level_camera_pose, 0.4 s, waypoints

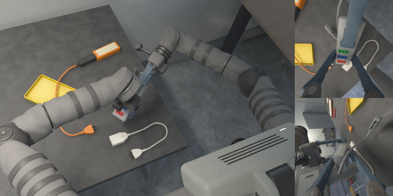R 64 976 620, -52 39 -76, 14 92 37, 30. L 30 1002 570, 5 97 23, 84 9 -53, 51. Camera 1110, 10 85 52, 99 -11 0
R516744405448539424514592537030 L508751392505597523584509447051

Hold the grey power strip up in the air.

R516744405448539424514592537000 L508751393504597523584509447078
